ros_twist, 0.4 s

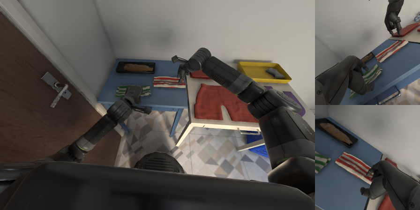R 587 -84 906, -7 15 -99, 100 8 -6, 25, tips 15 19 125, 15 74 126, 7 43 74, -10 40 66, -22 39 59. L 435 135 894, 42 -6 -90, -90 5 -42, 25, tips 15 -19 124, 15 -75 125, 6 -44 74, -10 -40 66, -21 -39 60. Base. Head 5 55. Camera 73 7 1373, 55 5 -84, 9 -100 0

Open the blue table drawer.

right_twist: {linear: {x: 0.005, y: 0.000, z: -0.003}, angular: {x: 0.00, y: 0.01, z: 0.00}}
right_gripper: {position: 0.024}
right_thumb: {thumb_x: 0.000, thumb_y: 0.000, thumb_z: 0.000}
right_index: {index_x: 0.000, index_y: 0.000, index_z: 0.000}
right_middle: {middle_x: 0.000, middle_y: 0.000, middle_z: 0.000}
right_ring: {ring_x: 0.000, ring_y: 0.000, ring_z: 0.000}
right_little: {little_x: 0.000, little_y: 0.000, little_z: 0.000}
left_twist: {linear: {x: 0.004, y: 0.000, z: -0.002}, angular: {x: 0.00, y: 0.01, z: 0.00}}
left_gripper: {position: 0.025}
left_thumb: {thumb_x: 0.000, thumb_y: 0.000, thumb_z: 0.000}
left_index: {index_x: 0.000, index_y: 0.000, index_z: 0.000}
left_middle: {middle_x: 0.000, middle_y: 0.000, middle_z: 0.000}
left_ring: {ring_x: 0.000, ring_y: 0.000, ring_z: 0.000}
left_little: {little_x: 0.000, little_y: 0.000, little_z: 0.000}
cmd_vel: {linear: {x: 0.008, y: 0.000}, angular: {z: 0.000}}
head: {pan: 0.00, tilt: 0.00}
